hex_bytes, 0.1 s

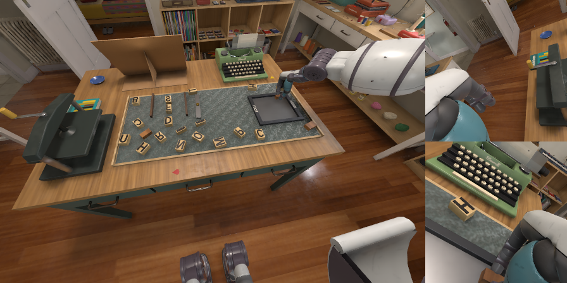R 368 510 635, 0 100 0, -11 0 99, 3, tips 21 42 153, 24 75 155, 9 55 79. L -598 167 15, 0 100 0, 67 0 -75, 119, tips 22 14 152, 30 -130 154, 6 -130 154. Base. Camera 562, 0 84 54, 100 0 0

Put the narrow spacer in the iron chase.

7FF7FB838800800800FFF81780B80780080080080080C800800800800800800800000800800800800800800800800800800800800
